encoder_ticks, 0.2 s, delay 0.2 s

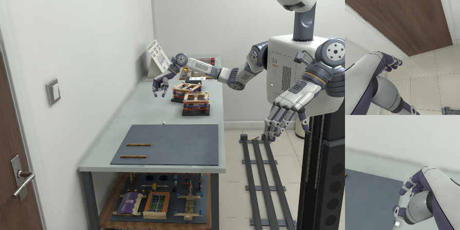R joints -10 54 42 86 73 -71 12, 454 -628 177, 25 42 -87, 86 -51 0, 13, tips 15 27 125, 15 67 125, 6 44 74, -10 40 66, -22 39 59. L joints 66 106 -40 133 94 -73 33, 374 388 368, 0 0 -100, -100 0 0, 96, tips 15 12 123, 21 -106 124, 4 -106 125, -13 -107 122, -28 -104 102. Torso joints 747. Base. Camera 898 1110 761, -26 -89 -37, -95 30 -6
1929,2660,2527,3024,2879,1242,2182,13,15,27,125,15,67,125,6,44,74,-10,40,66,-22,39,59,2802,3255,1590,3563,3114,1214,2428,96,15,12,123,21,-106,124,4,-106,125,-13,-107,122,-28,-104,102,747,0,0,2048

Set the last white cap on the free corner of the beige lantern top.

1922,2652,2545,3020,2882,1233,2170,13,15,27,124,15,67,125,6,44,74,-10,40,66,-21,39,59,2802,3254,1591,3562,3114,1213,2428,96,15,12,123,21,-106,124,4,-106,125,-13,-107,122,-28,-104,102,747,0,0,2048
